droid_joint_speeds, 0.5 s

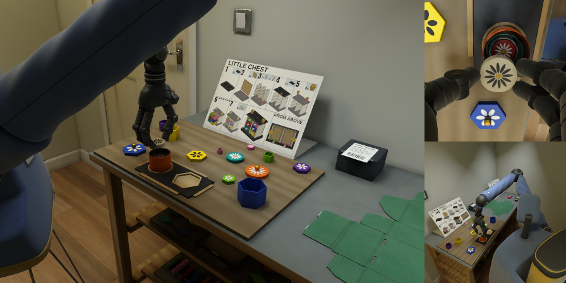R joints 128 16 -101 128 -67 29 -3, 493 63 110, 0 1 -100, -88 -47 0, 41, tips 0 -30 176, 15 34 178, -15 34 178. Torso joints 429. Base. Camera 300 -876 545, 33 84 -42, 93 -36 2

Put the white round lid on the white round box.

[-0.01, 0.06, -0.05, 0.05, 0.02, -0.04, -0.03, 0.83, 0.000, 0.000, 0.000, 0.000, 0.000, 0.000, 0.000, 0.000, 0.000, -0.001, 0.000, 0.000, 0.000]
